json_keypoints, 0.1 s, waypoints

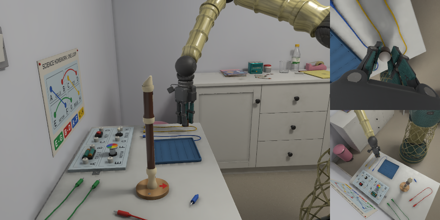R 609 -460 57, 2 -1 -100, -92 -38 -1, 27. Camera 1090 575 465, -34 -89 -30, -93 36 -3
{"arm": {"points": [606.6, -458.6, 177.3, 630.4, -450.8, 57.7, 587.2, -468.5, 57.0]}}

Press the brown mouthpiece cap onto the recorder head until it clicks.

{"arm": {"points": [633.8, -414.2, 257.3, 655.0, -408.7, 137.6, 617.4, -424.4, 137.1]}}
